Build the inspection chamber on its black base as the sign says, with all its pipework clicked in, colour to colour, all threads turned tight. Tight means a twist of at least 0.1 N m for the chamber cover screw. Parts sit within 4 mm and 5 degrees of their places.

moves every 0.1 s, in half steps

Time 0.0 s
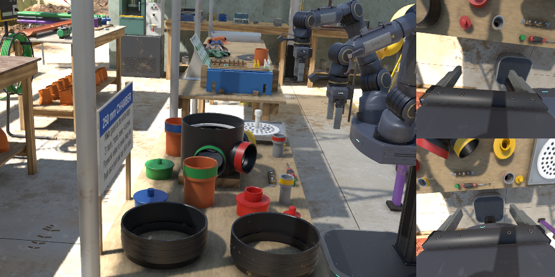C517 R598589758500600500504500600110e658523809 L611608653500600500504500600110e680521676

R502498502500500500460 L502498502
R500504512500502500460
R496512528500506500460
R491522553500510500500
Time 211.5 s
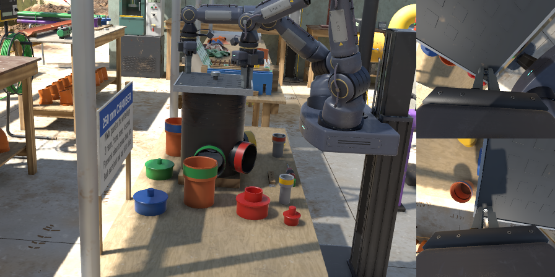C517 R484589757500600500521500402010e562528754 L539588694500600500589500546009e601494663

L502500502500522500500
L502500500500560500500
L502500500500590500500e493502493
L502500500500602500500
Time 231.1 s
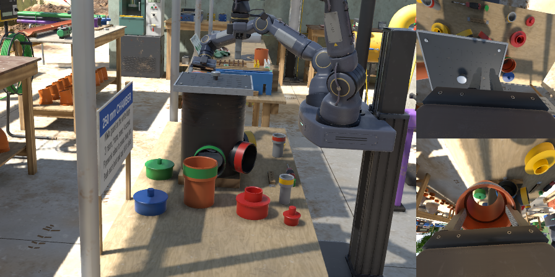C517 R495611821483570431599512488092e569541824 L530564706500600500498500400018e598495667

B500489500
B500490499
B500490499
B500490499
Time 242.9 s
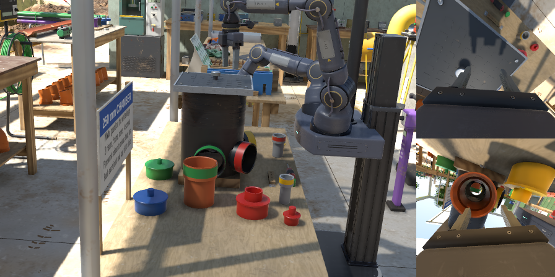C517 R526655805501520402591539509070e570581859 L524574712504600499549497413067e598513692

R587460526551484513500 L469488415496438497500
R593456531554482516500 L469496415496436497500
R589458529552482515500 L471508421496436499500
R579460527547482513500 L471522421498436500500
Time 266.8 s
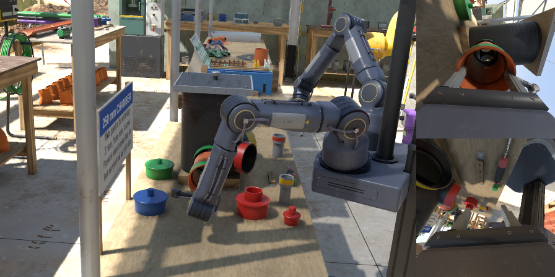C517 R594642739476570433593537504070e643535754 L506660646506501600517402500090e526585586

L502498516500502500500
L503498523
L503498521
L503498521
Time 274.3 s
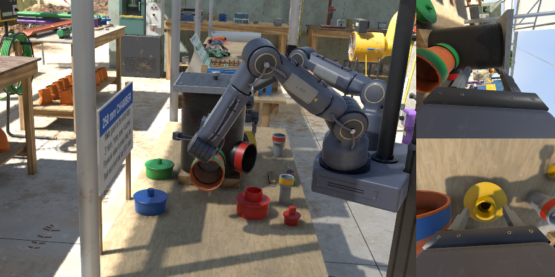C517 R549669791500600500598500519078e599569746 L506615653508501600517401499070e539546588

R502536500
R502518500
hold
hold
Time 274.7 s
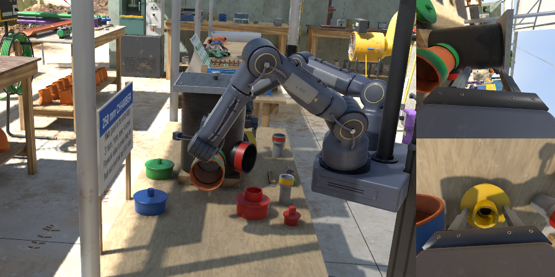C517 R549674791500600500598500519078e598572747 L506615653508501600517401499070e539546588

hold
R502498498500500500460
R502498498500500500460
R502498500500500500460
hold
R502500500500500500460
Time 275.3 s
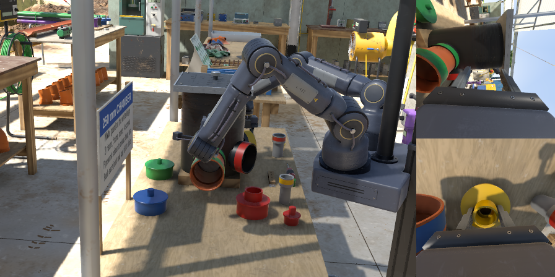C517 R549674791500600500598500519052e598572747 L506615653508501600517401499070e539546588

R502500498500500500460
R502500498500500500490
R502500498500500500490
R502500498500500500490
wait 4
R502482500
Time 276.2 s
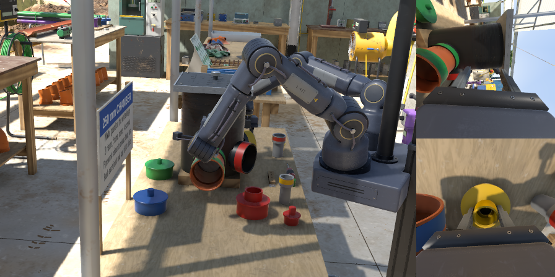C517 R549674791500600500598500519052e598572747 L506615653508501600517401499070e539546588

R502464500
R506452497498500502500
R513458492494504503500
R525470483485510506500
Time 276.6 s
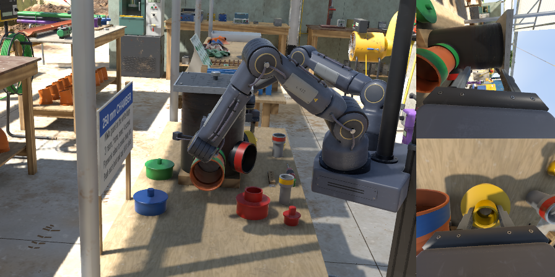C517 R550666789499600497599502517052e600566747 L506615653508501600517401499070e539546588

R538484475477514509500
R553492465466520513500
R563490454457524516500
R570488449451528517500
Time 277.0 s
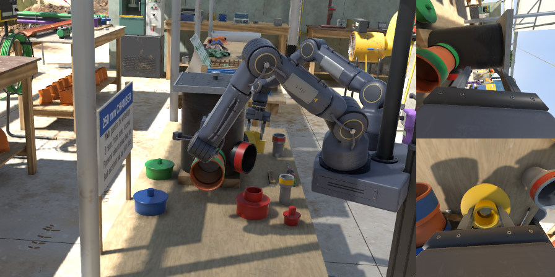C517 R561664782487596474599513500052e611559754 L506615653508501600517401499070e539546588

R568484445447532519500
R562482446444534523500
R553480451446534525500
R541478455448534525500
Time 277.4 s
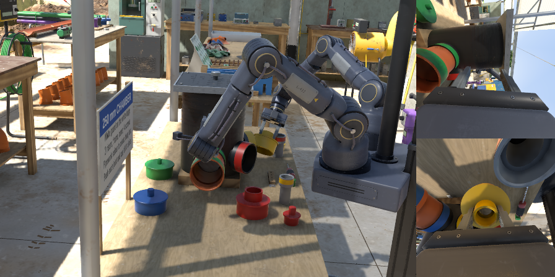C517 R573661771463577447592523470052e629557764 L506615653508501600517401499070e539546588

R528476459450534523500
R517476464450536523500
R511474467450538525500
R506474471452538526500
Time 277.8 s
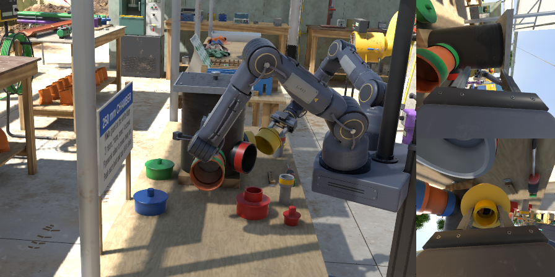C517 R576656764437547438576522439052e644562771 L506615653508501600517401499070e539546588

R506474473454536526500
R506476473454536526500
R503478476456534524500
R495490475463528519500
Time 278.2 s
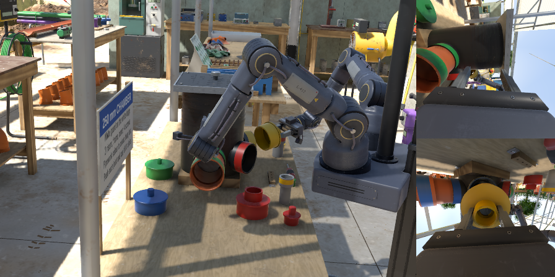C517 R576652759417516447555510417052e657571775 L506615653508501600517401499070e539546588

R483506475471522516500
R467524473476518513500
R459536474482512510500
R461536478489508505500
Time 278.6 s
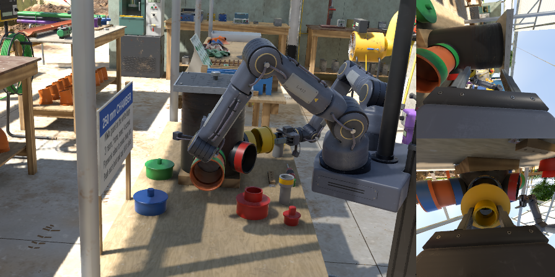C517 R569657754411501455545501411052e658585778 L506615653508501600517401499070e539546588

R472524484495504503500
R487512492
R497504495
hold
hold
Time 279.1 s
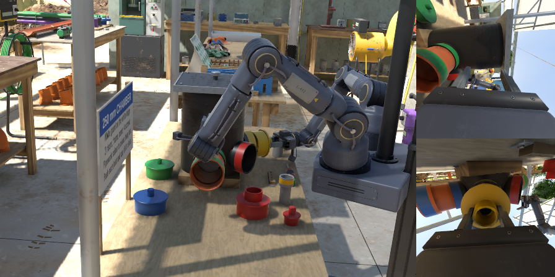C517 R566660753410500456544500410052e656591778 L506615653508501600517401499070e539546588

hold
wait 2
R495498495
R489498492
R483498490
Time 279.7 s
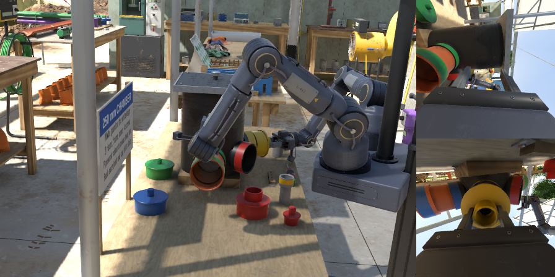C517 R565660752410500456544500410052e655591778 L506615653508501600517401499070e539546588

R485496492
R485496492
R487498492
hold
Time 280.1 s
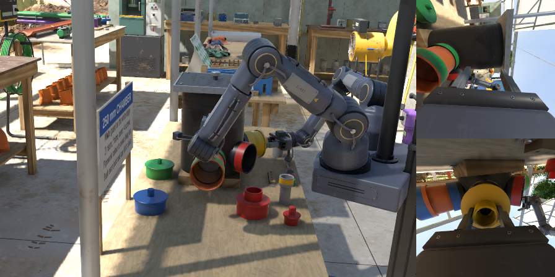C517 R561660750410500456544501410052e653592778 L506615653508501600517401499070e539546588

hold
hold
R489498492
R476498487
R464498481
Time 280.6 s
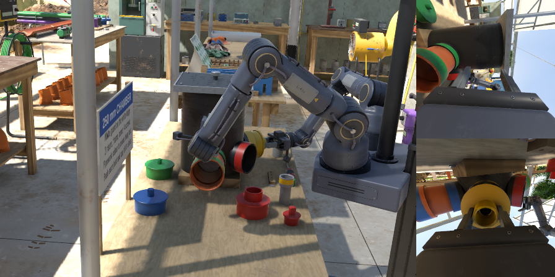C517 R559660749410500456544501410052e652592777 L506615653508501600517401499070e539546588

R462498481
R465496479498500502500
R469494479
R472494480500498502500
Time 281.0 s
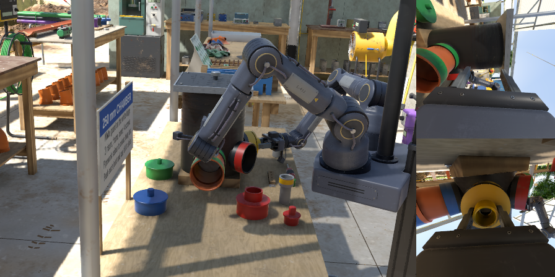C517 R553660746410500456544500410052e648594777 L506615653508501600517401499070e539546588

R467492477
R465492477
R467492477
hold
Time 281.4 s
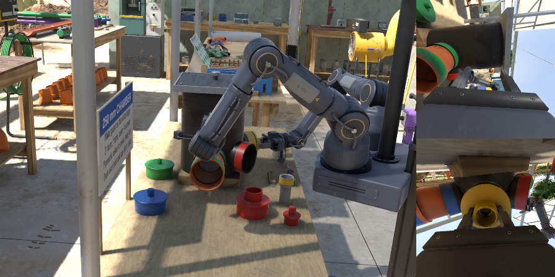C517 R553660746410500456544500410052e648594777 L507615653508501600517402499070e539546588

hold
R478494485
R491496491
R500498498500500500500
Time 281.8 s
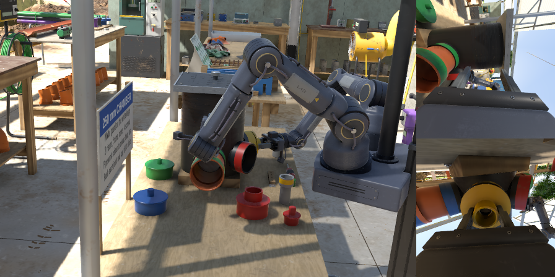C517 R553660746410500456544500410052e648594777 L506615653508501600517401499070e539546588

R508500501
R508500501
hold
hold
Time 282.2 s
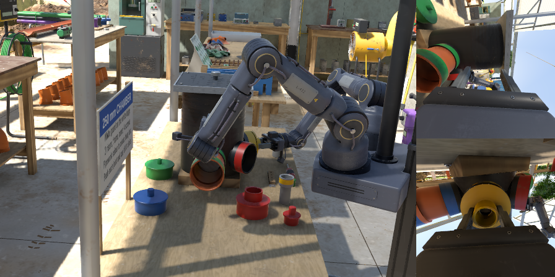C517 R553660746410500456544500410052e648594777 L506615652508501600517401499070e539546588

R508500501500500500521
hold
hold
hold
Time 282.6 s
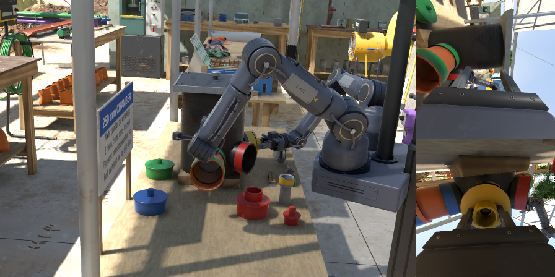C517 R553660746410500456544500410063e648594777 L506615653508501600517401499070e539546588

hold
hold
hold
hold
R517498506500500500505
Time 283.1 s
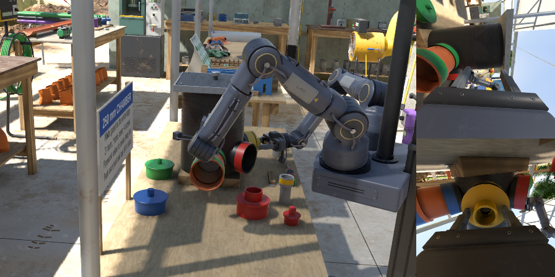C517 R554660747410500456544500410073e649594777 L506615653508501600517401499070e539546588

R536498517
R559500528
R572498532500498500500
R579498527503498496500e532468502
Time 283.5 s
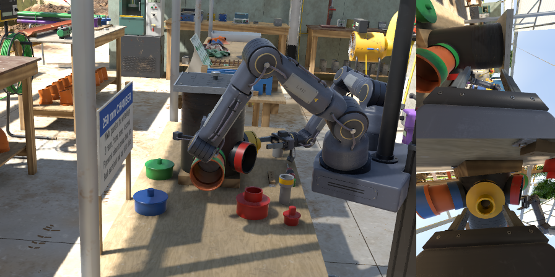C517 R567660752410500456544500410078e655591778 L506615653508501600517401499070e539546588

R574496516505496491500e528458500
R557496494508494485500e523448497
R542496476511494481500e513440494
R519488450515492476500
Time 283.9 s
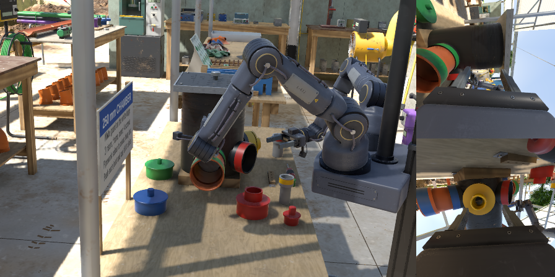C517 R577659750412513453547501412078e660581777 L506615653508501600517401499070e539546588

R505490434518490470500
R497488423521488469500
R495490423521488469500
R495490423521488469500
